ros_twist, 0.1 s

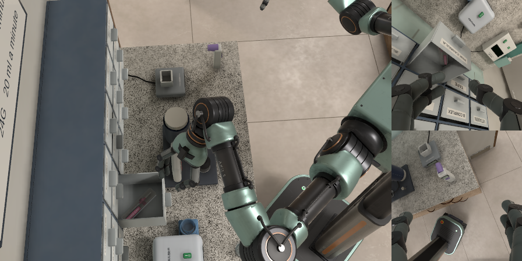R 651 -252 1207, 16 40 -90, 43 -85 -30, 126, tips 0 -75 146, 12 74 147, -12 74 147. L 369 550 1438, 7 57 -82, -100 4 -6, 34, tips 0 26 145, 12 -25 147, -12 -25 146. Camera 70 791 2542, 28 -31 -91, -75 -66 -1

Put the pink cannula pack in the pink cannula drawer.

finished: true
